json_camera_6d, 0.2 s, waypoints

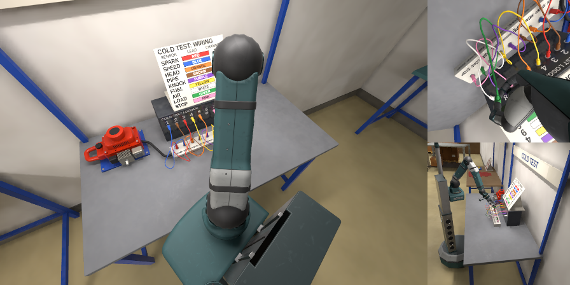R 100 -157 911, 57 -43 70, -69 20 69, 2, tips 17 34 106, 20 58 108, 6 45 63. Base. Head -46 54. Camera 849, 0 -59 -81
{"arm": {"position": [0.100, -0.157, 0.911], "rotation": [0.435, 0.882, 0.181, -0.695, 0.202, 0.690], "gripper": 0.002, "thumb": [0.017, 0.034, 0.106], "index": [0.020, 0.058, 0.108], "middle": [0.006, 0.045, 0.063]}, "base": [0.000, 0.000, 0.000], "head": [-0.795, 0.936]}

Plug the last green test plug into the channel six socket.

{"arm": {"position": [0.067, -0.160, 0.918], "rotation": [0.627, 0.766, 0.143, -0.625, 0.384, 0.680], "gripper": 0.000, "thumb": [0.019, 0.051, 0.096], "index": [0.021, 0.042, 0.098], "middle": [0.006, 0.044, 0.063]}, "base": [0.000, 0.000, 0.000], "head": [-0.794, 0.936]}
